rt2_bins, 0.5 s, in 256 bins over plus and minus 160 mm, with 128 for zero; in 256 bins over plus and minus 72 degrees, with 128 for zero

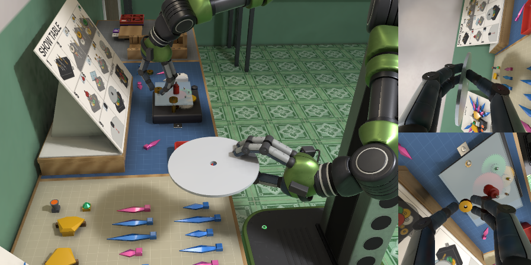R 540 -130 80, -1 -1 -100, -89 46 0, 22, tips 0 -20 145, 12 19 146, -12 19 147. L 384 336 177, 88 -45 17, 15 -8 -98, 0, tips 0 9 144, 12 -7 146, -12 -6 146. Base. Camera 528 928 625, -9 -83 -56, -100 9 2

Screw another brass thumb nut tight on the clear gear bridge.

0 128 128 128 128 128 131 252 128 137 124 128 120 125 128 120 125 128 128 128 128 128 128 255 128 128 128 128 128 128 128 128 128 128 128 128
